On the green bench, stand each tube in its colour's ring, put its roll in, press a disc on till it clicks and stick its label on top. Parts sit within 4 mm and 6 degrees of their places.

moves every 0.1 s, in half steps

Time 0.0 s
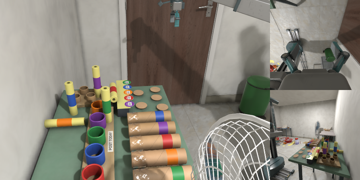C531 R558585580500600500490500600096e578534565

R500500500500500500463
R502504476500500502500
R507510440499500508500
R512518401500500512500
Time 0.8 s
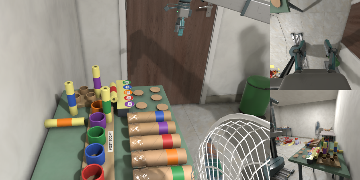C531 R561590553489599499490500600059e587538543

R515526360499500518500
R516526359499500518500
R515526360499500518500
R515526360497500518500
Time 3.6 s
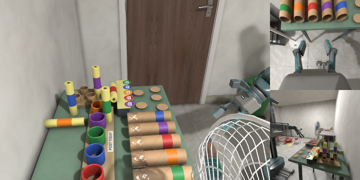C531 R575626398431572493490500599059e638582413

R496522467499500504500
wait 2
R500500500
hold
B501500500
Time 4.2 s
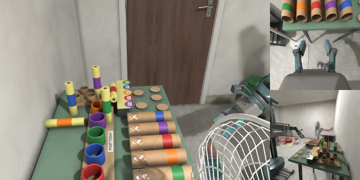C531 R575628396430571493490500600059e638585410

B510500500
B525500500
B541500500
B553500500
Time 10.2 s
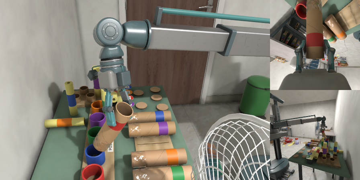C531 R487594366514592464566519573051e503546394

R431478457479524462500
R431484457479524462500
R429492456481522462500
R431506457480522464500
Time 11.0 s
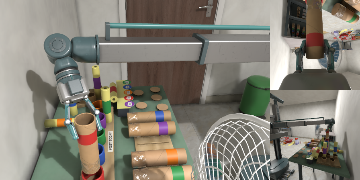C531 R468596354536572440585500552051e472557394

hold
hold
hold
R500510500
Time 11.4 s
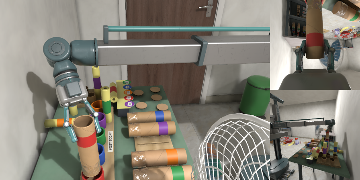C531 R467597354536570439586500551051e471558394

R502522500
R502540500
R502554500
R500560500
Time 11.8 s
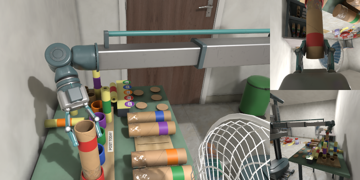C531 R468602354536570439586500551051e471563394

R500560500
R500552500
R500542500
R500526500
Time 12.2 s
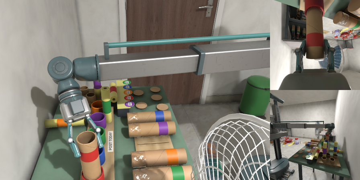C531 R468611354536570439586500551051e471571394

hold
hold
R500502500502500500500
hold
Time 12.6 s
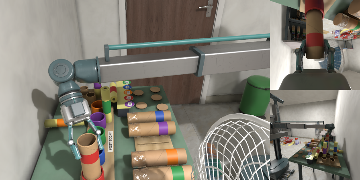C531 R468612354536570439586500551051e471572394

hold
hold
R500502502500500500513
hold
hold
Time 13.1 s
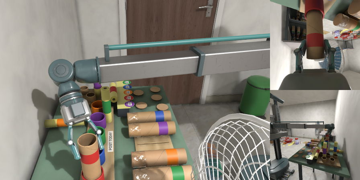C531 R468612354536571439586500551058e471573394

R500500500
hold
hold
R497480504
R492446513
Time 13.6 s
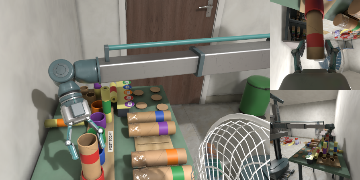C531 R468612354536571439586500551064e471572394

R489414524503498507500
R492398535509492516500
R505406548514484525495
R526420560517480532500
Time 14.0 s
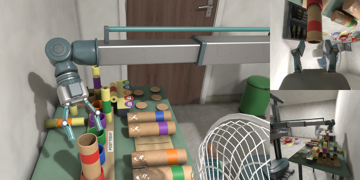C531 R466598359533575443584504554064e472557397

R544442571518478536500
R559464578519476538500
R569482580521476538500
R573498580521476538500
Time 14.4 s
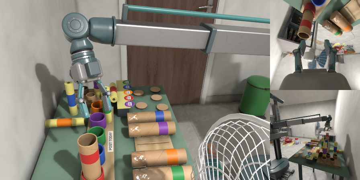C531 R474590371523586455574514565059e486544402

R575508579519478538500
R575516577519478538500
R578522575520478536500
R576528573522476537500
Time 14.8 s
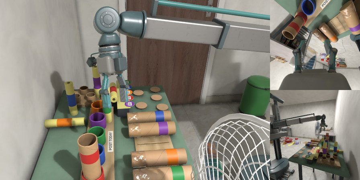C531 R487592384508594467562522576059e506543408

R576530573522476537500
R576534571521476538500
R577536569519478538500
R575538569519478538500
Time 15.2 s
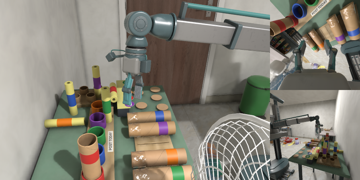C531 R499597395491597478546524586059e528546413

R575540569519478538500
R573542568521478538500
R573544566521478538500
R574544564521478538500
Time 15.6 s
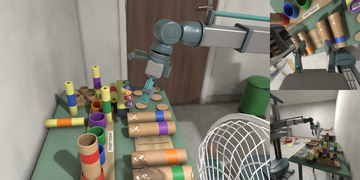C531 R511604407472595486529522593059e551553419

R574546564520476536500
R572550564520476536500
R570552562519476538500
R570554562519478538500
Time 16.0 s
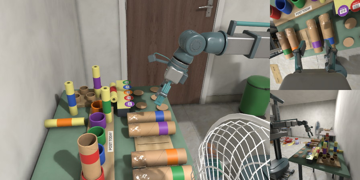C531 R522612417454589491512516598059e573564427

R568558561519478538500
R564562561519478538500
R553562553520480536500
R537562541519482532500
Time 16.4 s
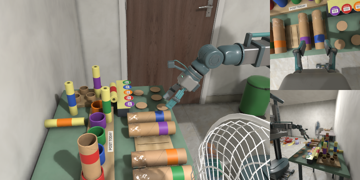C531 R533622427437578493497507600059e593577434

R521550528514486523500
R509532516508492514500
hold
hold
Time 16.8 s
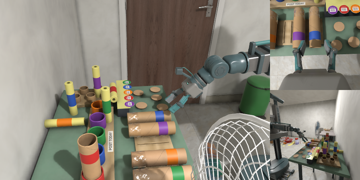C531 R535628431430571493491500600059e600585437

hold
hold
R484528497
R468556496
R458574496
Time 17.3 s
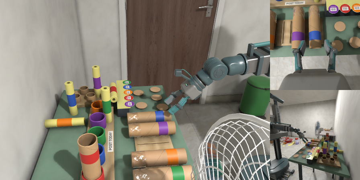C531 R534632430430571494491500600059e598588437

R460572497
R468556498
R476542498
R486526497
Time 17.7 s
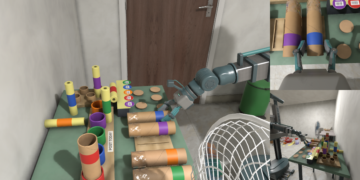C531 R528642430430571494491500600059e592597436

R494512499
hold
R500500500500500500489
hold
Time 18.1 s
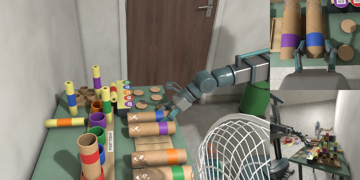C531 R527644430430571494491500600059e591598436

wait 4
R500500500500500500496
hold
hold
R500466500
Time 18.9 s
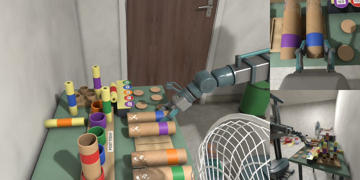C531 R527644430430571494491500600051e591598436

R500434500500500498500
R498406498496506491500
R497400495489510482500
R490404490485518473500
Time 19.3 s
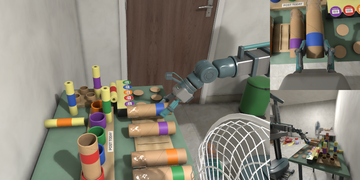C531 R527631429433574494493502600051e590587436

R481410484482520466500
R472418477482522464500
R463424469480522464500
R458432464480522464500
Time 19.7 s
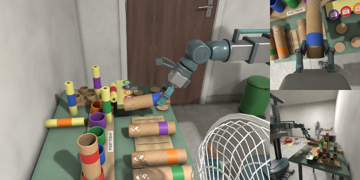C531 R523617426448585493507512599051e578570433

R453438459481522462500
R447444456481522462500
R444448451481524462500
R442454451481524462500
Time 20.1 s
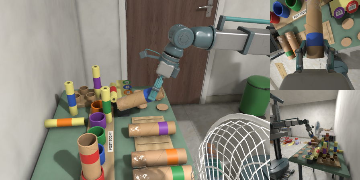C531 R515608419466593489523520595051e559558429

R440456448480524464500
R439462446480522464500
R437464446478522463500
R435468443479522462500
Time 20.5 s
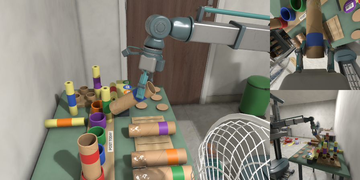C531 R505601410484597482540523589051e539550425

R433470443479522462500
R433474443481522462500
R433476443481522462500
R433480443481522462500
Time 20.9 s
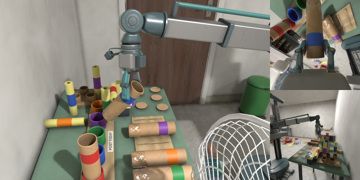C531 R495597401502596472556522580051e518546421

R434482441481524462500
R432484441480524464500
R432486441480524464500
R432490441478522463500
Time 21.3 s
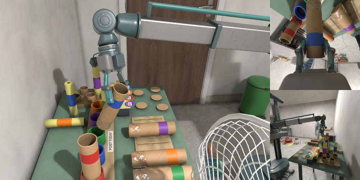C531 R484594391518590460570517569051e498546418

R430494440479522462500
R430498440479522462500
R431504443481522462500
R438514448482522466500
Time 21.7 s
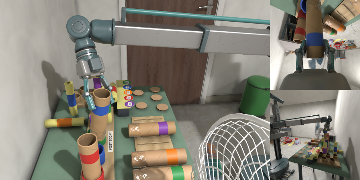C531 R472593381531579448581508559051e480551415

R451522458483520470500
R468522474488514479500
R484514487
hold
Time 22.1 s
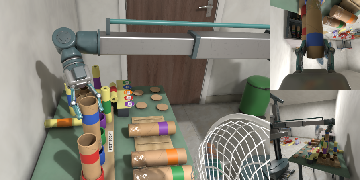C531 R466597376536570439586500551051e470558414

hold
hold
R500524500
R500548500
